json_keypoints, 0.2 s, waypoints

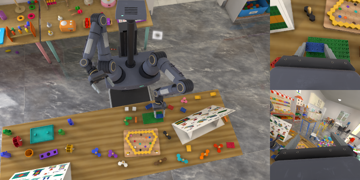R 308 -224 1281, 87 48 -7, 47 -78 42, 110. L 416 177 795, 65 -3 -76, -4 -100 0, 63. Base. Camera 919 -174 2579, -40 10 -91, 18 98 2
{"right": {"points": [203.4, -281.9, 1289.6, 277.9, -173.3, 1253.8, 338.4, -274.5, 1308.7]}, "left": {"points": [338.1, 179.8, 886.4, 414.1, 135.5, 795.0, 417.3, 218.0, 794.9]}, "base": [0.0, 0.0, 0.000]}

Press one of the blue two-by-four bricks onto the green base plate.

{"right": {"points": [203.5, -281.7, 1289.6, 278.0, -173.1, 1253.9, 338.4, -274.3, 1308.8]}, "left": {"points": [338.8, 179.8, 881.8, 415.0, 140.2, 790.4, 417.8, 213.3, 790.3]}, "base": [0.0, 0.1, 0.000]}
